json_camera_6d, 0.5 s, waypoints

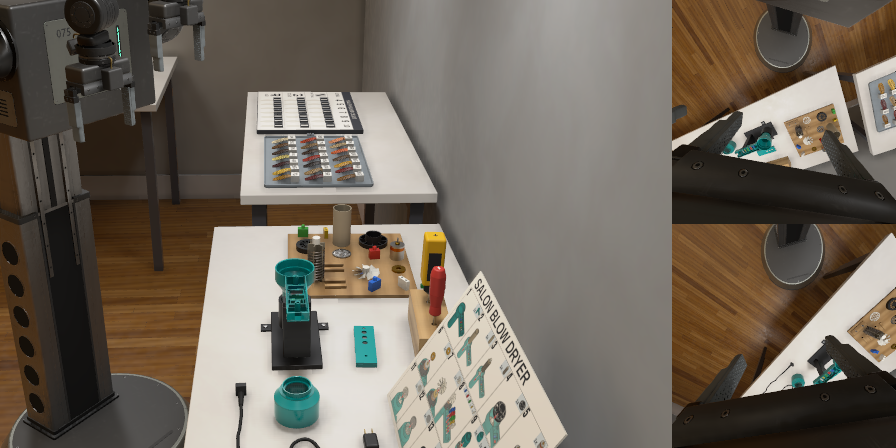R -426 -180 1413, -2 90 43, 55 -35 76, 110. L -325 -341 1593, -2 90 43, 55 -35 76, 110. Base. Camera 900, 2 -90 -43
{"right": {"position": [-0.426, -0.180, 1.413], "rotation": [-0.837, -0.251, 0.486, 0.546, -0.349, 0.761], "gripper": 0.110}, "left": {"position": [-0.325, -0.341, 1.593], "rotation": [-0.838, -0.252, 0.484, 0.545, -0.346, 0.763], "gripper": 0.110}, "base": [0.000, 0.000, 0.000]}

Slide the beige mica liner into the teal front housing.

{"right": {"position": [-0.424, -0.181, 1.414], "rotation": [-0.837, -0.251, 0.486, 0.546, -0.347, 0.762], "gripper": 0.110}, "left": {"position": [-0.325, -0.342, 1.594], "rotation": [-0.838, -0.251, 0.485, 0.545, -0.344, 0.764], "gripper": 0.110}, "base": [0.030, 0.000, -0.015]}
